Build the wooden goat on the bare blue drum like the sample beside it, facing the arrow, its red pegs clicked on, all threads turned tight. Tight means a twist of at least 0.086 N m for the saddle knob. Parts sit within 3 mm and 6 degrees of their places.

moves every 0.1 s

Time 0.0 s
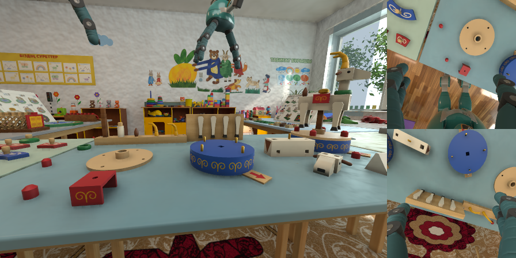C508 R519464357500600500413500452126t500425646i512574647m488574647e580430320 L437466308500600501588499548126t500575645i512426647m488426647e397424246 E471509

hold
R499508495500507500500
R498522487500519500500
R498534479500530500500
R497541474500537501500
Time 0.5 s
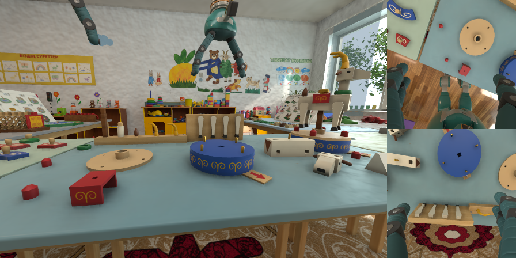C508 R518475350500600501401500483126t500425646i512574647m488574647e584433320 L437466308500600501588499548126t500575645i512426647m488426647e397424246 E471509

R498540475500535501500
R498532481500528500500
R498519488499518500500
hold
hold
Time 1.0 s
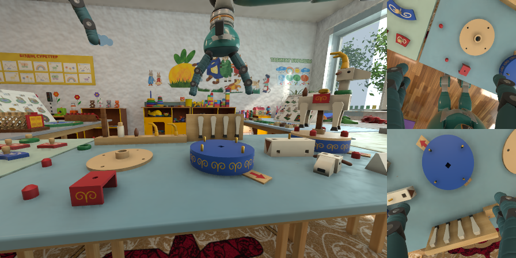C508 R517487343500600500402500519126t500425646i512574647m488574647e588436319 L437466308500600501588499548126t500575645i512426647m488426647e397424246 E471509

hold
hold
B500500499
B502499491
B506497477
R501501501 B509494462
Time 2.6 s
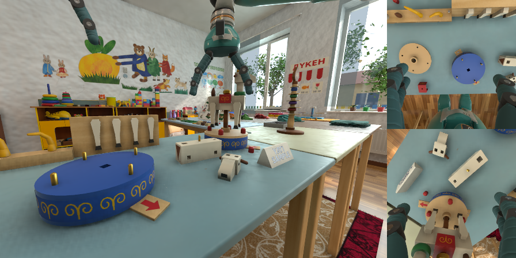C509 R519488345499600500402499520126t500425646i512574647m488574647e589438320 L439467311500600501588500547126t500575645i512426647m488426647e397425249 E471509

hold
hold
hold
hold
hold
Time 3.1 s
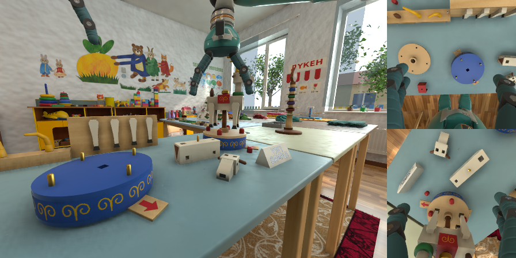C509 R518488344499600500402499520126t500425646i512574647m488574647e589438320 L438467310500600501588499548126t500575645i512426647m488426647e397425249 E471509

hold
E501500
E516502
E545504
E578507
E601509
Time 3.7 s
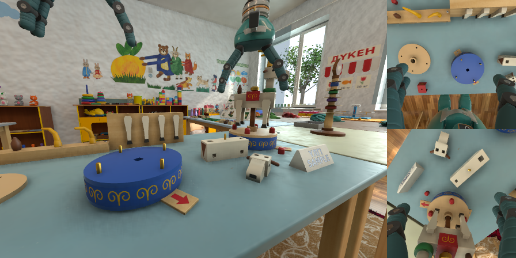C509 R535484343499600500406499534126t500425646i512574647m488574647e601433308 L451462321500600501594499534126t500575645i512426647m488426647e401420266 E483510

E607510
E593509
E562506
hold
hold
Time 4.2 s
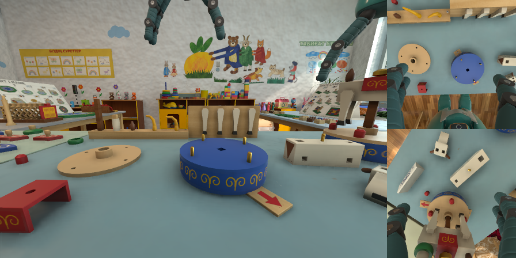C512 R582486315500600500429499571126t500425646i512574647m488574647e627436255 L497465331501600501600499491126t500575645i512426647m488426647e428423302 E506512

hold
hold
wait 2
R501506490500495499500t500502500i500498500m500498500 L492508498t500497500i500503500m500503500
R502512481500490499500t500511500i500489500m500489500 L484516496t500489500i500511500m500511500
R502514478500488499500t500512500i500488500m500488500 L481519495t500488500i500512500m500512500
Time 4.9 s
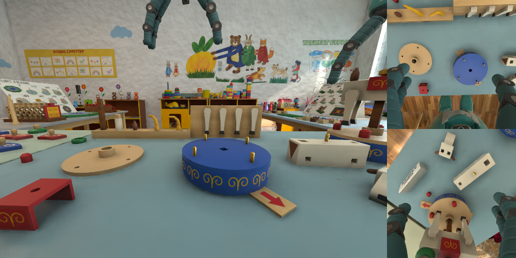C512 R584489309501600501425500566124t500428646i512570647m488570647e629437250 L495469330501600501599500489124t500571646i512430647m488430647e425424303 E506512

R502514478499488498500t500511499i500489499m500489499 L482519495t500489500i500511500m500511500
R505515479499488498500t500508499i500490499m500490499 L482520496t500492500i500511500m500511500
R508515480500488498500t500506500i500489500m500489500 L482519496t500494500i500511500m500511500
R511515483500487498500t500506500i500488500m500488500 L482519495t500495500i500511500m500511500
R515516487500487498500t500506500i500487500m500487500 L482519495t500494500i500511500m500511500
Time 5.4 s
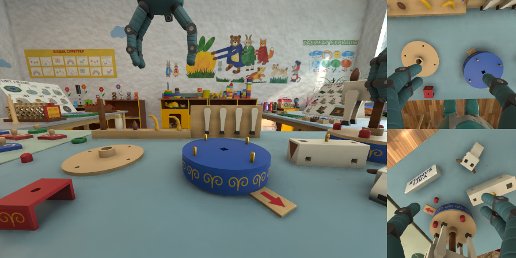C512 R587497298504600501412503547092t500443646i512552647m488552647e634442241 L485479327501600501599499489092t500557646i512448647m488448647e414429302 E506512

R518517492500488498500t500507500i500488500m500488500 L481519496t500493500i500511500m500511500
R519517496500488499500t500508500i500488500m500488500 L482519496t500492500i500511500m500511500e481506493
R518517501500488499500t500508500i500488500m500488500 L482519495t500492500i500511500m500511500
R517518505500488498500t500509500i500488500m500488500 L482519495t500491500i500512500m500512500
R516518509501488498500t500509500i500488500m500488500 L482520496t500491500i500505500m500505500
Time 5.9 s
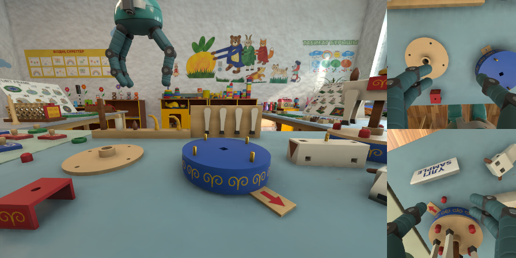C512 R597506297507600503403506525063t500454646i512534647m488534647e636446234 L474490325501600501599500489065t500547646i512464647m488464647e403434299 E506512

R516518510501488498500t500509500i500488500m500488500 L482520496t500491500i500505500m500505500
R516518510500488498500t500511500i500489500m500489500 L483520496t500490500i500504500m500504500
R515518510500489498500t500512500i500495500m500495500 L484520496t500498499i500503499m500503499
R511521507501493499500t500512500i500495500m500495500 L484520496t500487497i500513497m500513497
R506523504501496499500t500512500 L484521496t500495500i500501500m500501500
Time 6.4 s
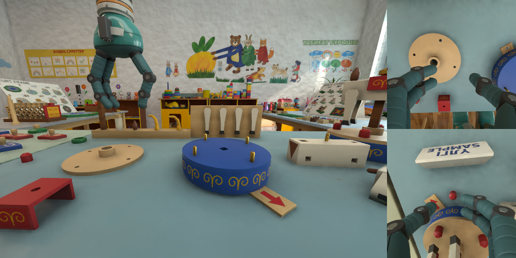C512 R605517302509599505400509505035t500470646i512522647m488522647e637448235 L465501323501600501599500489047t500535645i512471646m488471646e395439295 E506512

R502515502t500503499i500496499m500496499 L485521496t500488498i500507499m500507499
R500505500500499500500t500513496i500489497m500489497 L485522496500500499500t500501501i500495501m500495501e489506492
Rt500503500i500499500m500499500 L485522496
Rt500512497i500493498m500493498 L486522496t500504501
Rt500499502i500505502m500505502 L490524498
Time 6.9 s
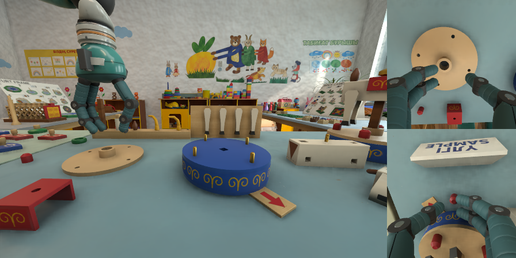C512 R606521303509599505400509503017t500481644i512515645m488515645e637448236 L456514321501600501599499489042t500531645i512471646m488471646e388444291 E506512

L494524499
L498515499
hold
L500500500
Ri500501500m500501500
L500501500
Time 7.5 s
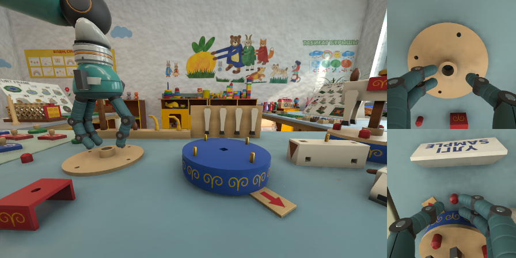C512 R606521303509599505400509503022t500480646i512519647m488519647e637448236 L455521321501600501599499489043t500531645i512470646m488470646e387446291 E506512

L500506501
L500512502
L500514501t500495499i500503499m500503499
L500513500t500497500i500503500m500503500
L500507500t500496500i500504500m500504500
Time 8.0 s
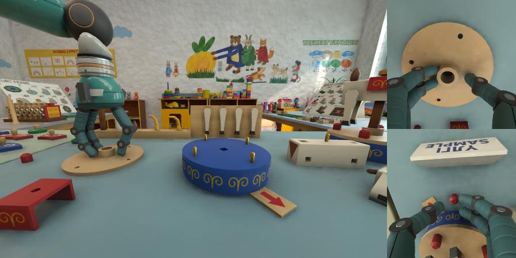C512 R606521303509599505400509503022t500480646i512519647m488519647e637448235 L455526321501600501599499489039t500528645i512472646m488472646e387448292 E506512

L500504500499500500500t500496501i500503501m500503501
R500500501 Li500504501m500503501
Lt500495500m500504500
Lt500494500i500505500m500505500
Lm500505500
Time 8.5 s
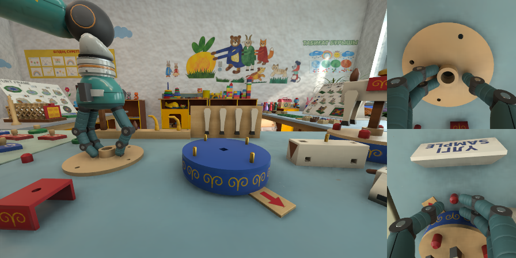C512 R606521303509599505400509503022t500480646i512519647m488519647e637448236 L455526321501600501599499489033t500524646i512473647m488475646e387448292 E506512

Lt500497500m500504500
Li500505500m500499500
L500505499t500488496i500508498m500508498
Lt500477490i500517495m500517494
Lt500474487i500521493m500521492
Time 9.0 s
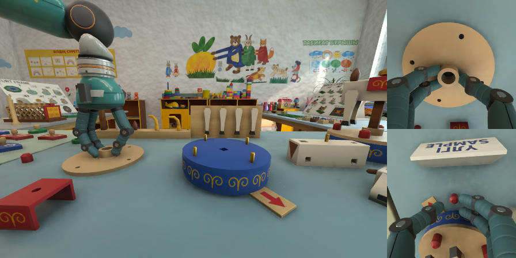C512 R606521303509599505400509503022t500480646i512519647m488519647e637448236 L455526321501600501599500490021t500517644i512476645m488480645e387448292 E506512

L501502499t500481491i500517495m500516495
L500493500t500483493i500516496m500514496
L502481500t500484493i500515496m500513496
L511471498500504500500t500485494i500514496m500512496e507486501
L523467495500509500500t500486495i500512497m500511497
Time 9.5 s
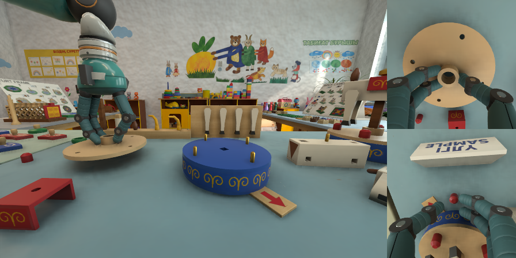C512 R606521303509599505400509503022t500480646i512519647m488519647e637448236 L458517320501600500599499485021t500517644i512477646m488480645e389445292 E506512

L537467492500514500500t500488495i500511497m500510497
L547470489500517500500t500488496m500509498
L554478488500519500500t500490496i500510498m500508498e544485525
L557487487500519500500t500491497i500509498m500507498e550487525
L559495487500518500500t500492497i500508498m500506498e554493524
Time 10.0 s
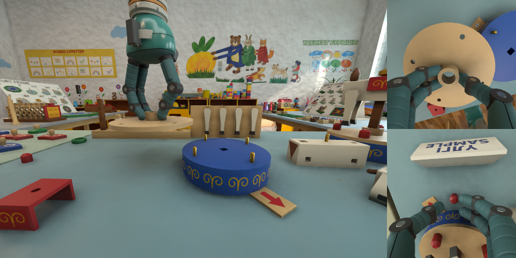C512 R606521303509599505400509503022t500480646i512519647m488519647e637448236 L487505314500600501588500453021t500517644i512477646m488480646e409438304 E506512

L559501487500518499500t500493497i500507498e556499521
L558506487499518499500t500494498i500506499m500505499e556501517
L555509487500517499500i500505499m500504499
L542513490500513499500t500494498
L526515494500509499500
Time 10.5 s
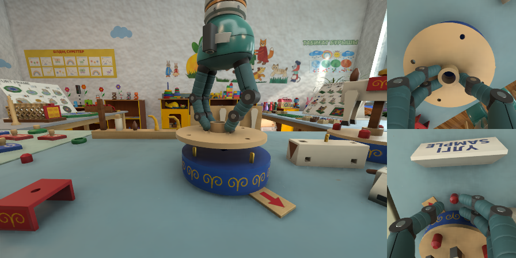C512 R606521303509599505400509503022t500480646i512519647m488519647e637448236 L514510307501600500571499429022t500518645i512476646m488480646e438439313 E506512

L511510498t500495498i500505499m500503499
Li500504499
L500500500
hold
hold
L499499501501499500500
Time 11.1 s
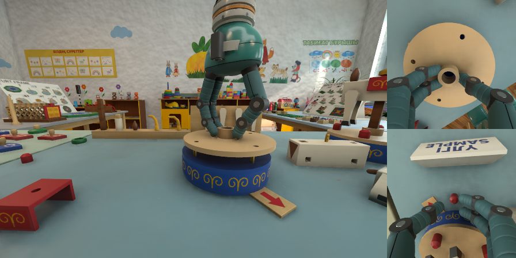C512 R606521303509599505400509503022t500480646i512519647m488519647e637448236 L516511307501600500569499428022t500518644i512476646m488480646e441441313 E506512

L498498502502499500500
L498498502
L499500501
L500505500
L500509500
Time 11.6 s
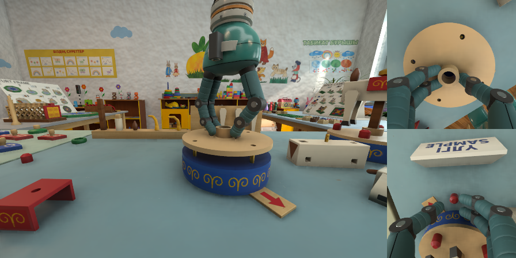C512 R606521303509599505400509503022t500480646i512519647m488519647e637448236 L516512308501600502570500429022t500518644i512476646m488480646e441441313 E506512

L500511500i500505499m500504499
L500510500
L500507500t500494498i500506498m500505498
hold
hold
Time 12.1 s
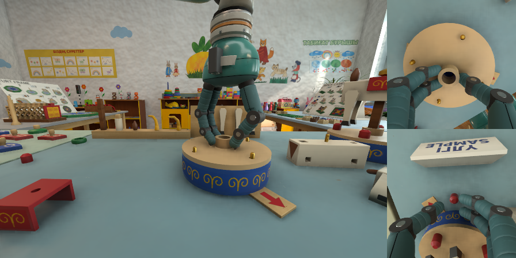C512 R606521303509599505400509503022t500480646i512519647m488519647e637448236 L516516307501600502570500429022t500518644i512477646m488480646e441443314 E506512

R501506500 Lt500495499i500504499m500503499
R501512500t500501500i500499500m500499500 Lt500498500i500501500m500501500
R500514500t500504499i500496499m500496499 Lt500501500i500499500m500499500
R500512500t500503500i500496500m500496500 L500499500t500502500i500498500m500498500
R500507500t500505500i500494500m500494500 L500489500t500504500i500497500m500497500
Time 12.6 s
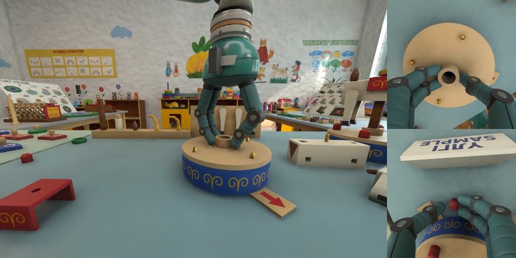C512 R606527303509599505400509503017t500482645i512517647m488517647e637449237 L515516307501600502570500429025t500519645i512475646m488479646e441443314 E506512

Rt500504500i500495500m500495500 L498478502500499500500t500500501i500501500m500499500
Rt500502499i500498499m500498499 L489477512500496501500t500497500i500503500m500502500
Rt500503499i500497499m500497499 L478482525500493501500
Rt500503499 L468487536500491500500t500501500m500501501e467495494
R500498500 L460492543500489500500t500501500i500499500m500499501e463498493
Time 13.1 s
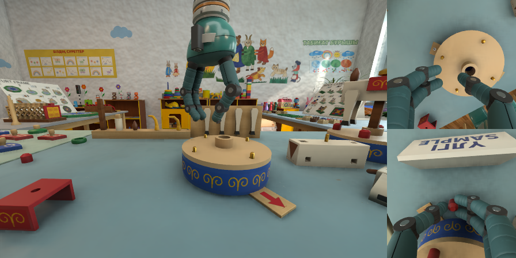C512 R606527303509599505400509503009t500486645i512512646m488513646e637449237 L507505317501600502577500436023t500518645i512477646m488479646e431439312 E506512

R500489500 L457495547500487500500t500499499i500502500m500501500
R498479501 L457496548500487500500t500501500m500502500
R487473503500496500500 L456498547500487500500t500499500i500501500
R473470504500491500500 L457499546500487500500t500498500i500501500
R459470506500487500500e492487522 L457501547500487500500m500501500
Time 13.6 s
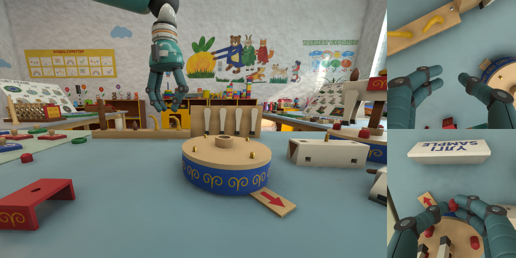C512 R600516304509599506400509496008t500487645i512512646m488513646e636447238 L482503344501600501590499457022t500519645i512478646m488480646e415442308 E506512

R449472509500484500500e487482532 L457500547500488500500t500502500i500502500
R444477510500483500500e482481539 L456500547500488500500
R441485510500483500500e478482543 L457500547501487501500
R439492511500483500500e472482546 L457502547501487501500
R439497511500483501500e467485546 L460507544500487500500
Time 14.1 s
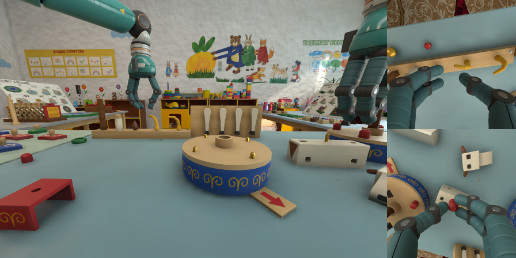C512 R569505309507599509407510465008t500487645i512512646m488513646e625437260 L458504370501600501598499480023t500520645i512480646m488481646e413446309 E506512

R438501511500483501500e464488545 L472524532500487500500
R439504511500483500500e460491544 L486540517501488500500
R440506510500483500500e457495541 L495542507501492501500
R443508509500484501500e457499536 L498533501501496501500
R456512507500488501500e466503527 L501517500
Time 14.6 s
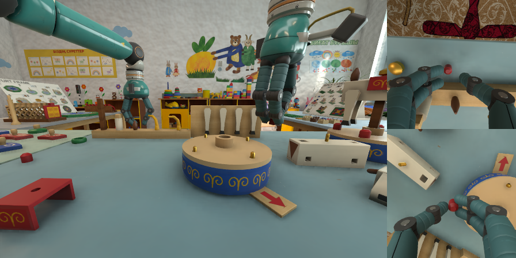C512 R535507314504599510423510437008t500487645i512512646m488513646e602433283 L449521379500600501600500497023t500521645i512480646m488481646e415456312 E506512

R472514505500492501500e477506518
R487509503500496501500
R496503501
hold
hold
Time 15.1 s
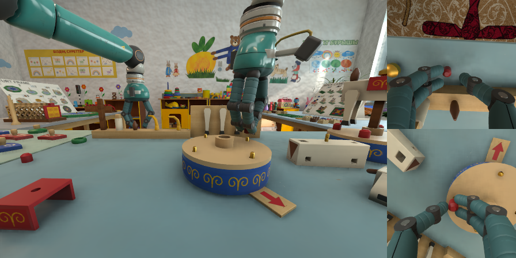C512 R527511316503599510427509432008t500487645i512512646m488513646e595434289 L449522379501600501600500498023t500521645i512480646m488481646e415456312 E506512

R500501500500500502500
R500503500499500503500t500501500
R500503500
R500503500t500501500
R500504500i500499500m500499500
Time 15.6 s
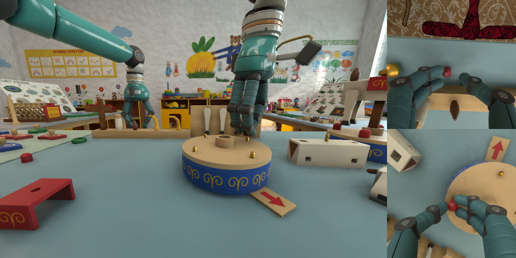C512 R527513316500600509427506432009t500487645i512512646m488512646e597436288 L449522379501600501600499498023t500521645i512480646m488481646e415456312 E506512

R500504500t500501500
R500503500t500501500i500499500m500499500
R500503500t500499500i500501500m500501500
hold
R500502500m500501500
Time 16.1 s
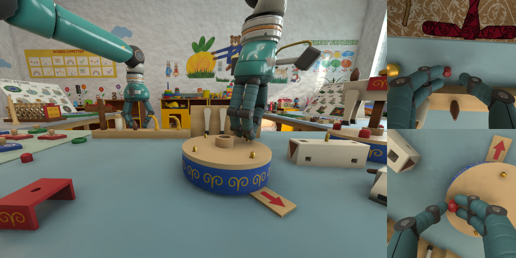C512 R527514316500600509427506432010t500486645i512513646m488513647e596436289 L449522379501600501600499498023t500521645i512480646m488481646e415456312 E506512

Rt500499500i500501500m500501500
Rt500497500i500503500m500503500
Ri500503500
Rt500497500i500503500m500503500
Ri500502500
R501499500499500501500
R501495501495500501500i500501500m500501500
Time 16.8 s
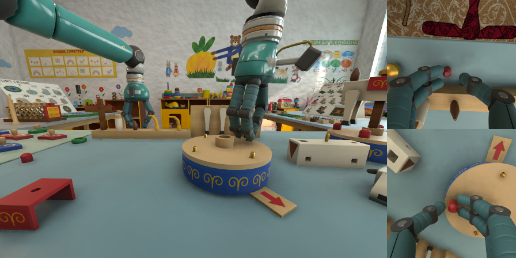C512 R527514316499600508427505432018t500482645i512517646m488517647e597437289 L450522379501600501600499498023t500521645i512480646m488481646e415456312 E506512

R500491502491499500500
R500493501493499500500
hold
hold
hold
Rt500504500i500495500m500495500
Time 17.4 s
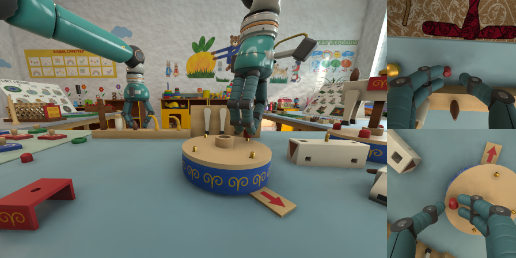C512 R527512316499600500428499431018t500482645i512517646m488517647e596437289 L449522379501600501600499498023t500521645i512480646m488481646e415456312 E506512

hold
Rt500504500m500495500
Ri500499500m500498500
Rt500507497i500494498m500494498
Rt500516493i500487495m500487495
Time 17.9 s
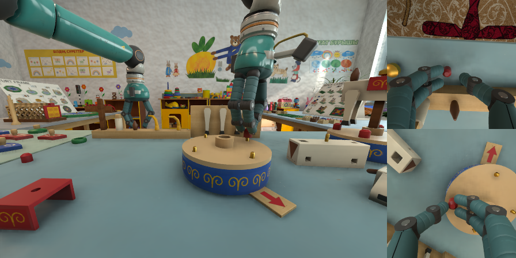C512 R527512316499600500428499431004t500489644i512511646m488511646e596437289 L449522379501600501600499498023t500521645i512480646m488481646e415456312 E506512

Rt500523488i500482492m500481492
Rt500513494i500490496m500489495
R500500500t500505498i500493497m500493497
hold
R500506500t500502500i500493497m500499500
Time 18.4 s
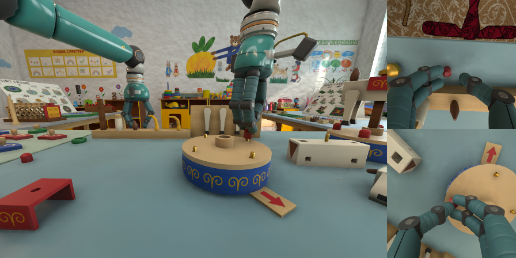C512 R527512316499600500428499431000t500496642i512510646m488503643e596437289 L449522379501600501600499498023t500521645i512480646m488481646e415456312 E506512

R500516500t500501500i500494497m500501500
R500518500t500500501i500495498m500501501e498504503
Re498502502 L500501500
R501513498t500502500i500493498
Rt500503500i500492498m500499500
hold
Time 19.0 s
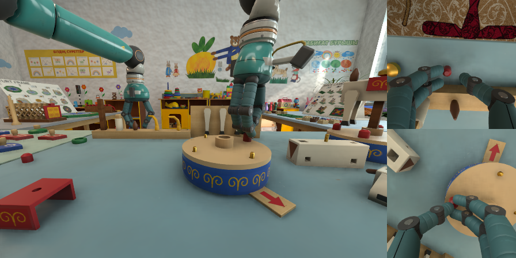C512 R527514316499600501428500431000t500495642i512510645m488503644e596438290 L449522379501600501600499498023t500521645i512480646m488481646e415456312 E506512

R501512498
R501510498i500493498
R501508498
R501503498
R501498498t500501500i500494498m500501500
R500492498i500497499
R500488498t500500499i500500499m500499500
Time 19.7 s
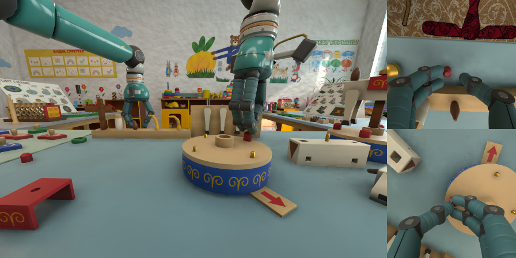C512 R527511316499600500428499431000t500495642i512508645m488505644e596437289 L449522379501600501600499498023t500521645i512480646m488481646e415456312 E506512

R500488499t500496500i500505500m500505500
R500491500t500488502i500510501m500512501
R500494501t500487503i500509501m500513502
Rt500489503
hold
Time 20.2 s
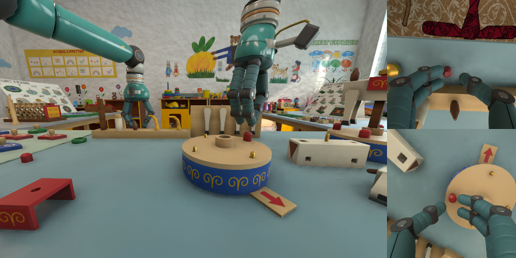C512 R527508316499600500428499431018t500482645i512518646m488517646e596435288 L449522379501600501600499498023t500521645i512480646m488481646e415456312 E506512

R500500500m500503501
hold
R500499500 L500503499
R500498500t500499500 L499509498
R507492498 L498512498499500500500t500499500m500501500
R518482496 L499513499t500498500i500502500m500502500
